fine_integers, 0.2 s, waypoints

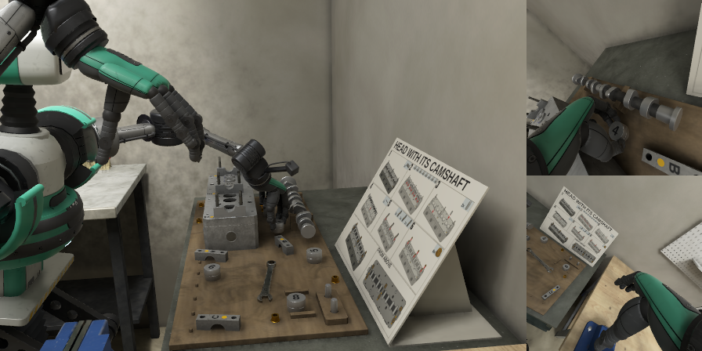R 351 -318 1214, 0 0 -100, 100 1 0, 96, tips 15 -12 123, 21 106 124, 4 106 125, -13 107 122, -28 104 102. L 551 250 899, 0 0 -100, -50 -87 0, 29, tips 15 -24 124, 24 -69 125, 6 -68 125, -10 -40 62, -21 -39 56. Base. Camera 465 -941 1341, 5 97 -26, 100 -6 -5
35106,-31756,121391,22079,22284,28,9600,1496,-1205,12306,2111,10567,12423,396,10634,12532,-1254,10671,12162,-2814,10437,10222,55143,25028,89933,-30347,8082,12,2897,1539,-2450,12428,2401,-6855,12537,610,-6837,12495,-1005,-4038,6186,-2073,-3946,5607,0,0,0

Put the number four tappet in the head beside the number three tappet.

35088,-31713,121431,22217,22220,-7,9600,1492,-1200,12307,2113,10562,12425,393,10631,12533,-1256,10666,12164,-2816,10434,10224,50797,30614,100547,-29066,11890,-56,1443,1642,-3865,12132,2294,-6159,12442,610,-6237,12297,-991,-4204,5646,-2121,-4058,5196,21,-1,-2
